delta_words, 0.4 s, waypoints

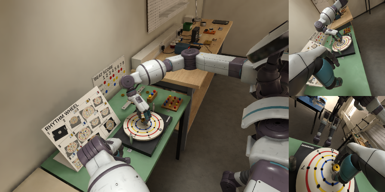R -39 819 869, -1 100 -1, 64 0 -76, 36, tips 22 30 154, 33 87 155, 9 86 155. L -146 708 482, -1 100 0, -5 0 -100, 42, tips 22 -27 153, 34 -89 154, 9 -89 154. Base. Camera 923, -2 60 80, 100 4 0

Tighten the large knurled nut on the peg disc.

R left 1 up 1 near 2 tipaway 1 ccw 44 tipright 1 close 1t500500500i500500500 L right 0 tipaway 0t500500500i500500500m500499500 B500500500
